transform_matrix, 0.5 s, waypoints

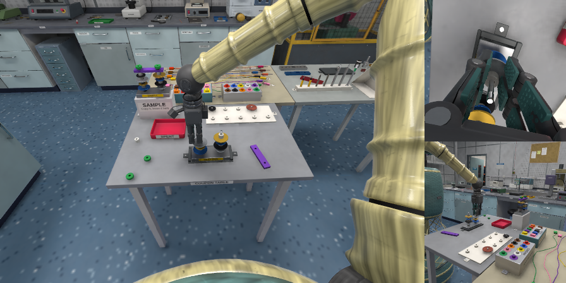R 677 -117 105, 0 0 -100, 97 -23 0, 20. Camera 134 -24 593, 70 -20 -68, -28 -96 0
matrix: 0.231 0.973 0.002 0.677 0.973 -0.231 -0.003 -0.117 -0.002 0.002 -1.000 0.105; gripper: 0.020

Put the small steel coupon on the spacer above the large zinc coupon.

matrix: 0.233 0.972 0.010 0.675 0.973 -0.233 -0.001 -0.117 0.001 0.010 -1.000 0.118; gripper: 0.035
